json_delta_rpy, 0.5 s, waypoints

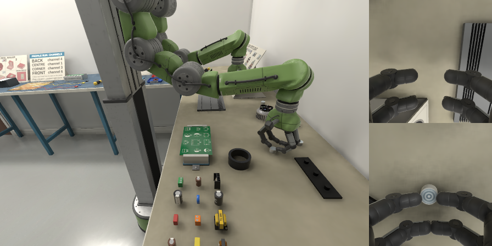R 524 -291 13, -1 0 -100, -66 75 0, 15, tips 18 -17 131, 18 15 131, -18 7 127, -18 -7 127. L 444 108 76, 0 0 -100, -100 2 0, 29, tips 18 23 131, 18 -22 131, -18 -23 131, -18 22 130. Base. Camera 273 -784 413, -12 85 -51, 99 9 -8

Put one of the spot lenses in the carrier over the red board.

{"right": {"position": {"x": 14.3, "y": 55.1, "z": 37.3}, "rotation": {"roll": 0.3, "pitch": -0.6, "yaw": 0.0}, "grip": 0.01, "thumb": {"thumb_x": 0.0, "thumb_y": 3.5, "thumb_z": -1.5}, "index": {"index_x": 0.0, "index_y": -4.5, "index_z": -1.5}, "middle": {"middle_x": 0.0, "middle_y": 3.5, "middle_z": 1.8}, "ring": {"ring_x": 0.0, "ring_y": -3.6, "ring_z": 1.8}}, "left": {"position": {"x": 0.1, "y": 0.0, "z": 0.1}, "rotation": {"roll": 0.0, "pitch": -0.1, "yaw": -0.5}, "thumb": {"thumb_x": 0.0, "thumb_y": 0.1, "thumb_z": 0.0}, "index": {"index_x": 0.0, "index_y": -0.2, "index_z": -0.1}, "middle": {"middle_x": 0.0, "middle_y": 0.1, "middle_z": 0.3}, "ring": {"ring_x": 0.0, "ring_y": 0.3, "ring_z": 0.1}}, "base": {"forward": 0.3, "left": 0.2, "turn_left": 0.0}}
